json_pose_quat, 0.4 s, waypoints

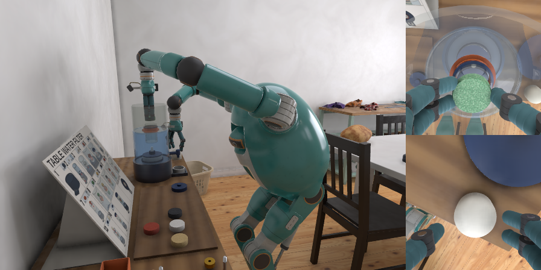R 393 -276 64, 0 0 -100, 53 -85 0, 63, tips 0 -41 146, 12 39 147, -12 39 147. L 520 -56 271, 0 0 -100, 1 -100 0, 34, tips 0 26 145, 12 -25 146, -12 -26 146. Base. Camera 515 1054 438, -19 -95 -23, -98 20 -2
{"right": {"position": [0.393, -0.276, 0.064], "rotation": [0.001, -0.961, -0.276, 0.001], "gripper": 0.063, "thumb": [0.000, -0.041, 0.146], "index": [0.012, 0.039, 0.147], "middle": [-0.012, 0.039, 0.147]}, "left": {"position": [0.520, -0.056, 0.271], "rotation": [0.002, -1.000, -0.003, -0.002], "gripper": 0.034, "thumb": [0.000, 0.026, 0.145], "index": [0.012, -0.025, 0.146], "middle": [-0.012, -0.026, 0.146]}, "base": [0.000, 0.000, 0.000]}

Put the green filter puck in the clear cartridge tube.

{"right": {"index": [0.012, 0.040, 0.147]}, "left": {"position": [0.521, -0.056, 0.256], "gripper": 0.020, "thumb": [0.000, 0.017, 0.143], "index": [0.012, -0.019, 0.145], "middle": [-0.012, -0.019, 0.145]}}
